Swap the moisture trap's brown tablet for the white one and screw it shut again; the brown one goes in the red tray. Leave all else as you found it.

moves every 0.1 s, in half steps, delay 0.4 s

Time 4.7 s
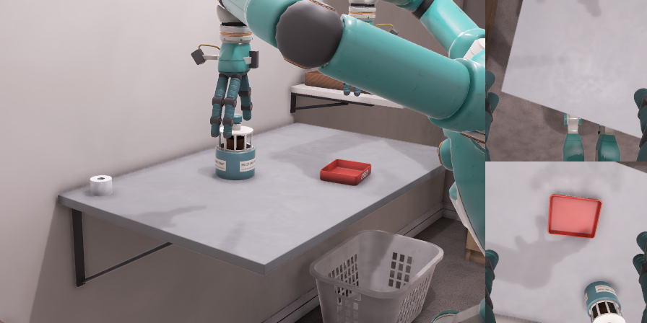C516 R568561630500600500470500405126t500425646i512574647m488574647e617516684 L498566550500600499530501596126t500575645i512426647m488426647e525519482

hold
B502502495
B506506482
B512512465
B517517450
B521521440
B523523434
B524523434
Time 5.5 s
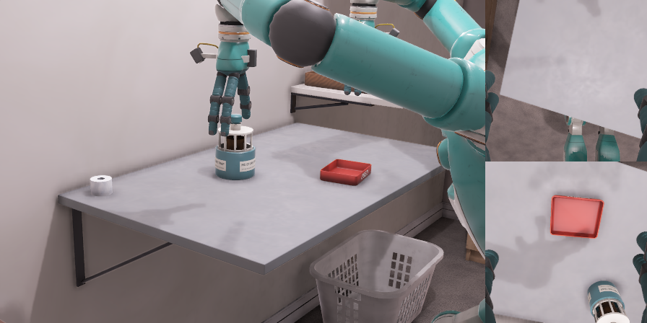C516 R569561631500600500467500406126t500425646i512574647m488574647e619516684 L496566554500600499533501594126t500575645i512426647m488426647e522519484

B522521439
B518517450
B512512464
B506506481
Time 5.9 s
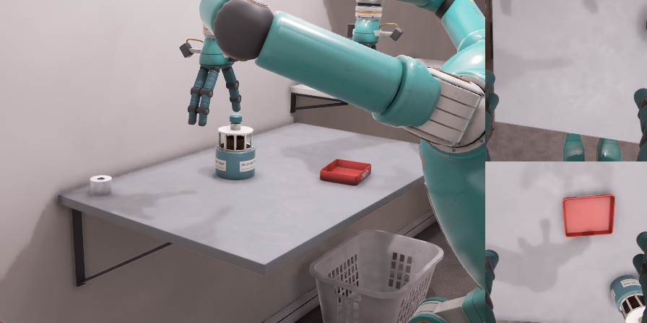C516 R573561637500600500450500413126t500425646i512574647m488574647e632516680 L488566574500600499550501587126t500575645i512426647m488426647e502519500

hold
hold
hold
hold
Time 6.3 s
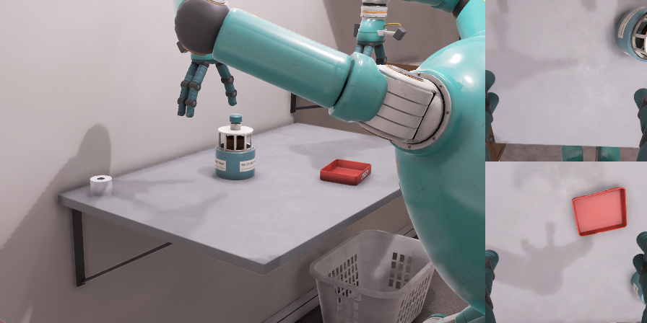C516 R577561642501600500439500421126t500425646i512574647m488574647e642516675 L484566591500600499561501579126t500575645i512426647m488426647e486519517

R496500502500498500500t500501500i500499500m500499500 L500500503t500499500i500501500m500501500
R485500511500486500500t500509500i500491500m500491500 L507494519t500491500i500509500m500509500
R470500522500470500500t500512500i500488500m500488500 L515488537t500488500i500512500m500512500
R454502534500450500500t500511500i500489500m500489500 L522482560t500489500i500511500m500511500
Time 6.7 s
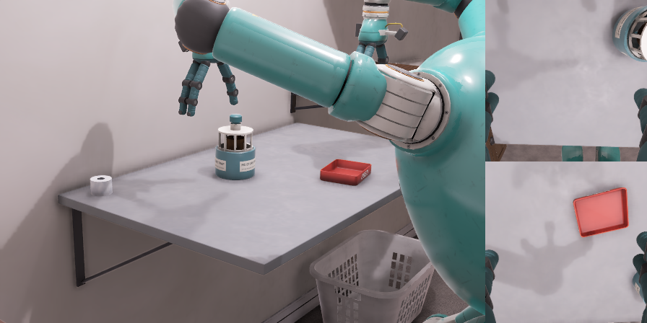C516 R578561642500600500439500421126t500425646i512574647m488574647e643516675 L484566591500600499561501579126t500575645i512426647m488426647e486519518

R442502545500438500500t500508499i500490499m500490499 L527478575t500492500i500511500m500511500
R434502551500430500500t500507500i500489500m500489500 L532474587t500493500i500511500m500511500
R431502551501428501500t500506500i500489500m500489500e448504502 L534472589t500494500i500511500m500511500
R431502551501426501500t500506500i500495500m500495500e448502499 L532474584t500494500i500504500m500504500
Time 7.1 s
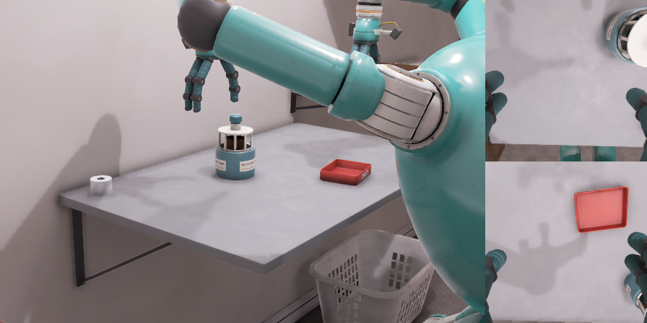C516 R573561645500600500452500412112t500435646i512564647m488564647e640516676 L486564596500600499561501579112t500565646i512436647m488436647e487519522

R431500551501426501500t500507500i500496500m500496500 L529478576t500494500i500504500m500504500
R430502552501426501500t500503500i500500499m500500499 L522484560503500500500t500495500i500499500m500499500
R429500550501426501500t500505501i500492500m500492500 L515488543t500495501i500508500m500508500
R432500547501430501500t500500499i500498500m500498500 L506492521t500500499i500503500m500503500
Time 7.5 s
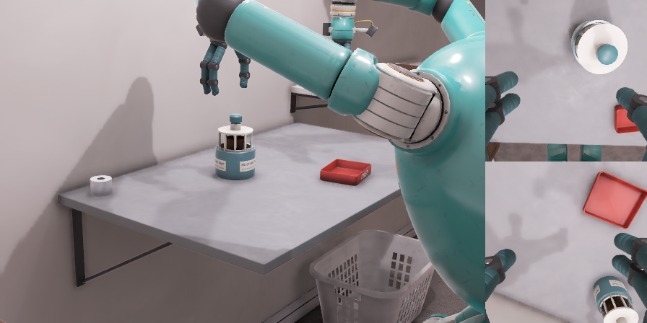C516 R558562655501600500501500400091t500443646i512551647m488551647e630518677 L493559615500600499561501579092t500557646i512448647m488448647e493517540

R439500545501436501500t500503500i500496500m500496500e445502486 L503496505500500500500t500499500i500500499m500500499
R453500535501448501500t500517499i500489500m500489500e457504488 L500500500t500485499i500510500m500510500
R466500523501464501500t500502500i500502500m500502500e471502490 Lt500498500i500499500m500499500
R484502512501482501500e487504497 Lt500492499i500506500m500506500
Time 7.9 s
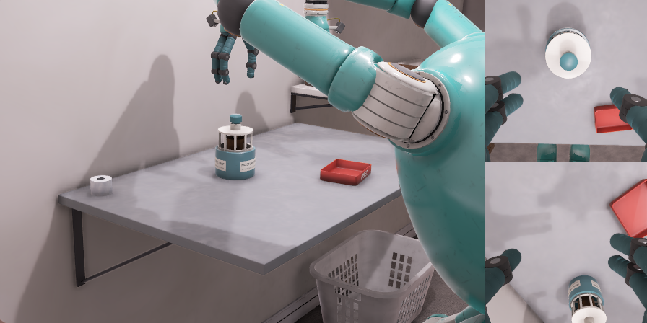C516 R543562666500600499553499415081t500448646i512547647m488547647e617520676 L497555626500600500561500579082t500551646i512452647m488452647e501516554

R495500503501494501500e496500499 Lt500506500i500495500m500495500
hold
Lt500505500
Rt500504500i500496500m500496500 L500502500500504500500t500496500i500505500m500505500
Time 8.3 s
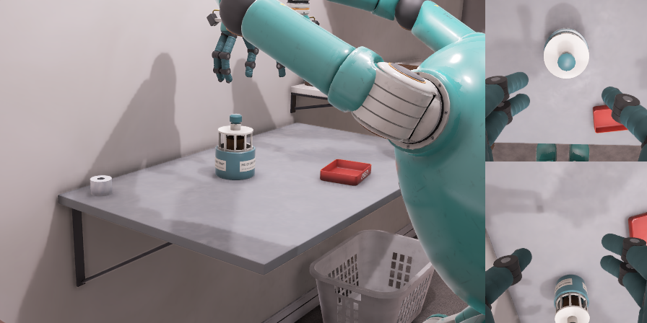C516 R534562673500600499578499437069t500456646i512543647m488543647e607522673 L497555627500600500561500579072t500544646i512456647m488456647e502516555

Rt500511500i500488500m500488500 L500506500500522500500t500488500i500511500m500511500
Rt500511500 L500512500500544500500t500488500i500511500m500511500
Rt500509500i500488500m500488500 L500518500500566500500t500489500i500511500m500511500
Rt500503500i500499500m500499500 L499522501500580500500t500492499i500507499m500507499
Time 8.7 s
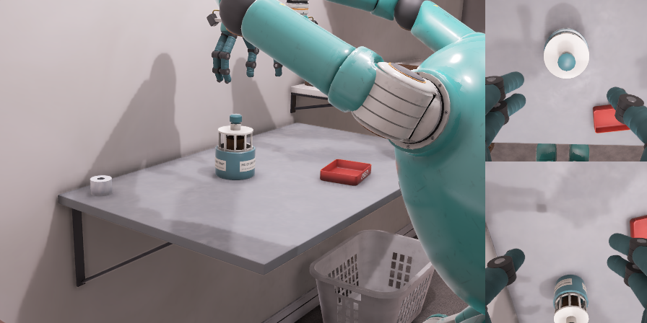C516 R534562673500600500579500438079t500451646i512548647m488548647e606522673 L497555626500600500561500579079t500548646i512453647m488453647e502516555

Rt500509498i500493499m500493499 L499524501500588500500t500498500i500503500m500503500
Rt500503500i500496500m500496500 L500524500501590501500t500492498i500506499m500506499e491510495
Rt500505500i500495500m500495500 L500524500501592501500t500500501i500501500m500501500
Rt500509499i500493499m500493499 L499524501500592500500t500501500
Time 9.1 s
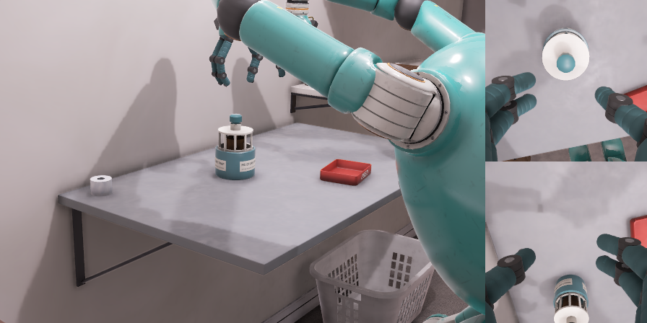C516 R534562673500600500579500438056t500462646i512535647m488535647e606522673 L497558627500600500586500551053t500535646i512465647m488465647e501518555

Rt500523494i500484496m500484496 L499526501500592500500
Rt500505499i500496499m500496499 L499524501500592500500
Rt500493501i500504501m500504501 L500524500500592500500
Rt500487503 L501524501500590500500
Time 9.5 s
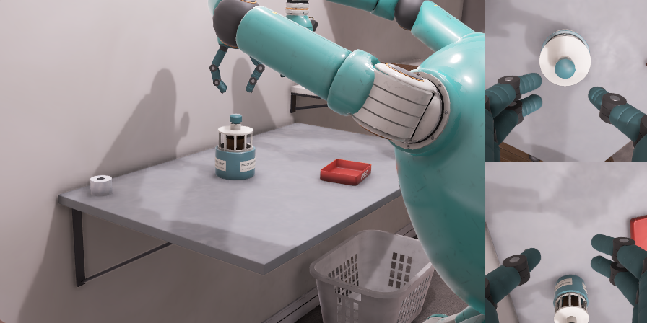C516 R534562673500600500579500438046t500468645i512531647m488531647e606522673 L497563627500600500599500487045t500531645i512469646m488469646e499521554

Rt500492502 L499524501500588500500
L499522501500584500500
L500520500501568499500
L500512500501550499500
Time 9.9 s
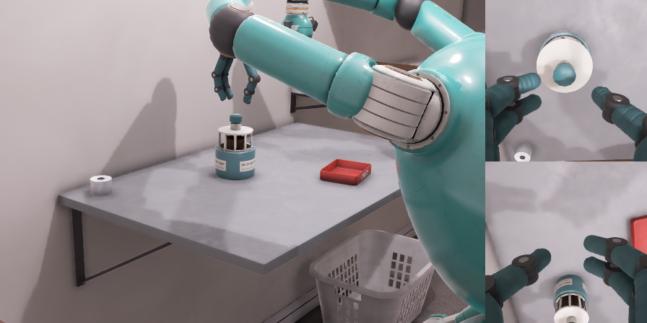C516 R534562673500600500579500438035t500474644i512526646m488526646e606522673 L497569627500600500569500427048t500533645i512468646m488468646e498525555

L500506500500526500500
hold
hold
hold
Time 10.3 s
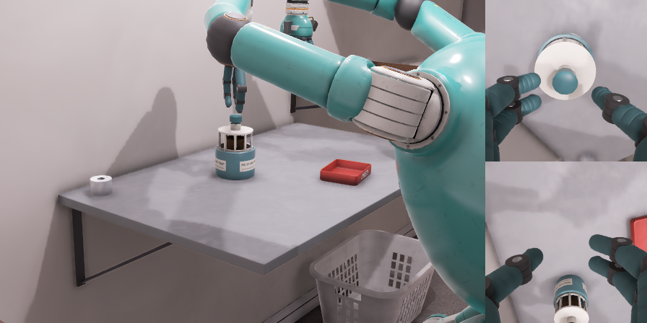C516 R534562673500600500579500438043t500469645i512529646m488529646e606522673 L497573627500600500520500402048t500533645i512468646m488468646e496529555

L499510499
L499520499
L499526499
L500526500
L500522500
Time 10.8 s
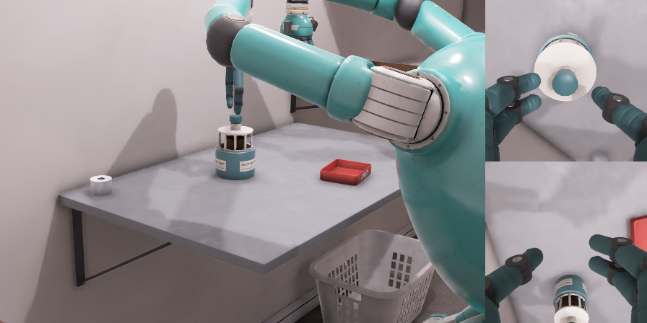C516 R534562673500600500579500438043t500469645i512529646m488529646e606522673 L497573627500600500513500401048t500533645i512468646m488468646e496530555

L500516500
L500508500
hold
hold
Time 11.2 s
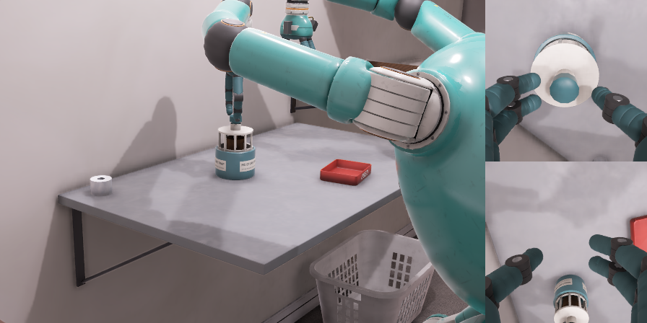C516 R534562673500600500579500438043t500469645i512529646m488529646e606522673 L496578627500600499513499401048t500533645i512468646m488468646e495532554

Lt500496500i500504500m500504500
Lt500488500i500512500m500512500
Lt500488500
Lt500489500i500511500m500511500
Lt500493498i500505499m500505499
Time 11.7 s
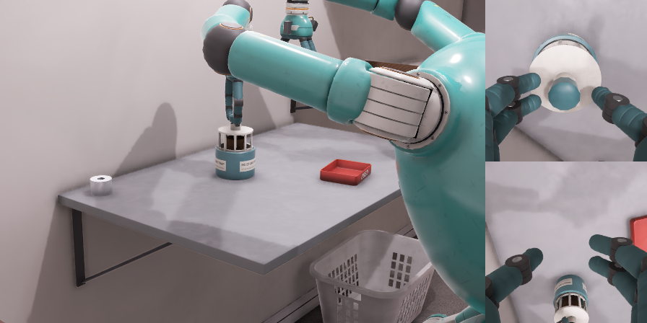C516 R534562673500600500579500438043t500469645i512529646m488529646e606522673 L496580627500600500513500401048t500533645i512468646m488468646e495533554

Lt500497500i500502500m500502500
Lt500493498i500505499m500505499
Lt500484494i500513496m500512496
Lt500475488i500520492m500519492
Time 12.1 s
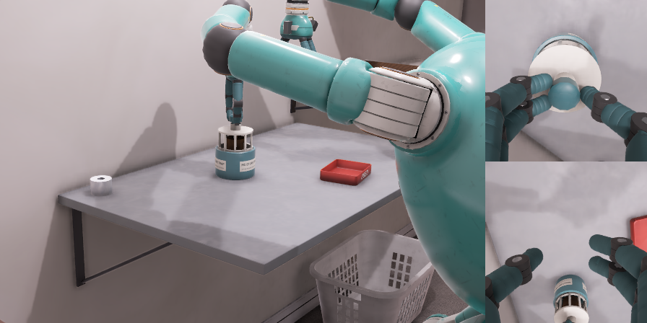C516 R534562673500600500579500438043t500469645i512529646m488529646e606522673 L496580627500600500513500401024t500521646i512480647m488480646e495533554

Lt500475488m500519492
Li500520492
L500502500t500478490i500518493m500516494
L500504500500496500500t500483493i500514495m500512496
L500506500500474500500e500494494
L500506500500450500500t500481492i500515494m500513495
L500506500500436500500t500478491i500517494m500515495
